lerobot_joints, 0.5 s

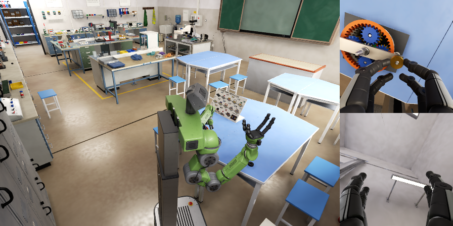R joints 4 -28 69 103 -4 47 -9, 325 -239 693, -9 -8 99, -99 -8 -9, 126, tips 18 -74 147, 18 74 147, -18 74 147, -18 -74 147. L joints 44 -13 87 32 131 133 -139, 396 502 86, 0 0 -100, 70 -71 0, 24, tips 19 21 147, 18 -19 147, -18 -15 145, -18 15 145. Torso joints 641. Base. Camera -294 -953 1233, 17 84 -51, 98 -20 0
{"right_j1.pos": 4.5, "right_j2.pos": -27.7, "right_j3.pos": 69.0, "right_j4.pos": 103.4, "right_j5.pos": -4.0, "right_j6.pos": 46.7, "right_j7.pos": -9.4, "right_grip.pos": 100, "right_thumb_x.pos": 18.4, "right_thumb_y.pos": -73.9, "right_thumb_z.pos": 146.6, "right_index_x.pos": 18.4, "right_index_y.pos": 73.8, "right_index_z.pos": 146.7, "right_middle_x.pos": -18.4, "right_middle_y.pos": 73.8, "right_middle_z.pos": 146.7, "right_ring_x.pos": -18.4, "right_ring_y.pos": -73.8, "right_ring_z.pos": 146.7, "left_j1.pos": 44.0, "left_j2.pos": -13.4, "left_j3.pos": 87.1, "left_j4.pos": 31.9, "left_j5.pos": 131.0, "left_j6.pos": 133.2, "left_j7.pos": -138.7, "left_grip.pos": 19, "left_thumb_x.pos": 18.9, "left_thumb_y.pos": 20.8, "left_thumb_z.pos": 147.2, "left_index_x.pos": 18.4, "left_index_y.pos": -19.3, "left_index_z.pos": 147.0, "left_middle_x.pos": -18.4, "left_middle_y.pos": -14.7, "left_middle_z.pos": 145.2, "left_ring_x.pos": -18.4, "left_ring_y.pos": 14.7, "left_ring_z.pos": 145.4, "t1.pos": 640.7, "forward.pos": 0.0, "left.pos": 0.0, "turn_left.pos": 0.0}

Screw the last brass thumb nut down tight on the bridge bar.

{"right_j1.pos": 4.5, "right_j2.pos": -27.9, "right_j3.pos": 68.7, "right_j4.pos": 103.6, "right_j5.pos": -4.2, "right_j6.pos": 47.0, "right_j7.pos": -9.4, "right_grip.pos": 100, "right_thumb_x.pos": 18.4, "right_thumb_y.pos": -73.8, "right_thumb_z.pos": 146.7, "right_index_x.pos": 18.4, "right_index_y.pos": 73.6, "right_index_z.pos": 146.7, "right_middle_x.pos": -18.4, "right_middle_y.pos": 73.6, "right_middle_z.pos": 146.7, "right_ring_x.pos": -18.4, "right_ring_y.pos": -73.6, "right_ring_z.pos": 146.7, "left_j1.pos": 44.6, "left_j2.pos": -13.4, "left_j3.pos": 87.1, "left_j4.pos": 31.6, "left_j5.pos": 131.3, "left_j6.pos": 132.8, "left_j7.pos": -151.5, "left_grip.pos": 6, "left_thumb_x.pos": 18.0, "left_thumb_y.pos": 11.9, "left_thumb_z.pos": 143.9, "left_index_x.pos": 18.4, "left_index_y.pos": -8.8, "left_index_z.pos": 143.4, "left_middle_x.pos": -18.4, "left_middle_y.pos": -9.8, "left_middle_z.pos": 143.2, "left_ring_x.pos": -18.4, "left_ring_y.pos": 9.8, "left_ring_z.pos": 143.5, "t1.pos": 642.5, "forward.pos": -0.1, "left.pos": -0.1, "turn_left.pos": 0.0}
